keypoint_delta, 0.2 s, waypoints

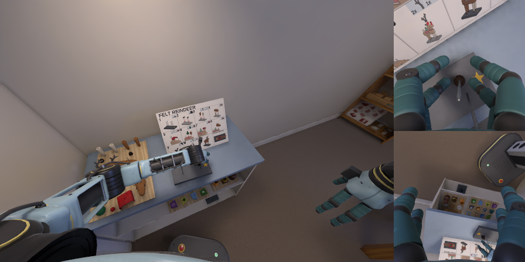R 411 422 113, -1 100 0, -80 -1 -60, 112, tips 19 -66 131, 19 66 131, -19 66 131, -19 -66 131. L 14 641 398, 10 86 51, 98 1 -21, 28, tips 19 22 131, 19 -22 131, -19 -21 131, -19 22 131. Base. Camera 727, 0 73 68, 100 0 0

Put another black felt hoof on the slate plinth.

R500500500t500500500i500500500m500500500r500500500 L500500499504501500495500502t500500500i500500500m500500500r500500500 B500500500
